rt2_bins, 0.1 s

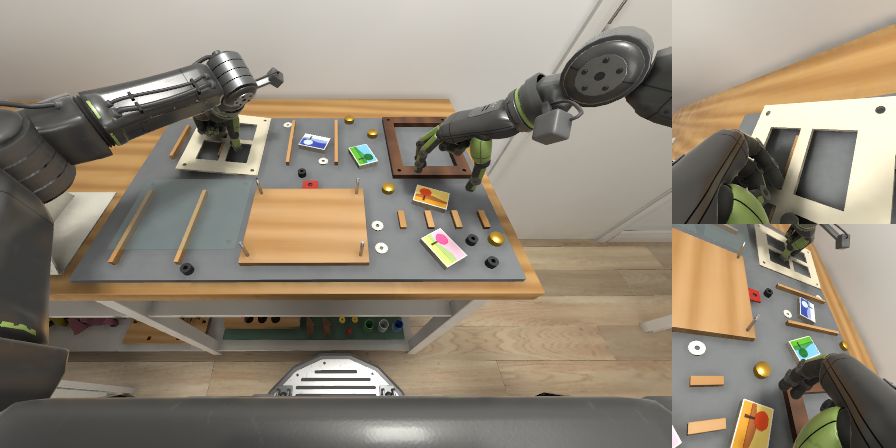R 439 -199 87, -2 -1 -100, 59 81 -2, 78, tips 15 0 125, 24 93 126, 6 93 125, -10 40 66, -22 39 59. L 621 259 20, -1 14 -99, -71 -70 -9, 14, tips 17 -25 107, 17 -65 108, 6 -43 74, -10 -40 66, -22 -39 60. Base. Head 0 54. Camera 95 -1 409, 59 0 -81, 0 -100 0

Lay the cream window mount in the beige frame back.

0 128 130 123 128 128 141 48 128 128 128 128 128 128 128 128 128 128 128 128 128 128 128 128 128 128 128 128 128 255 128 124 127 128 133 126 128 128 126 128 128 126 129 127 126 128 128 128 128 128
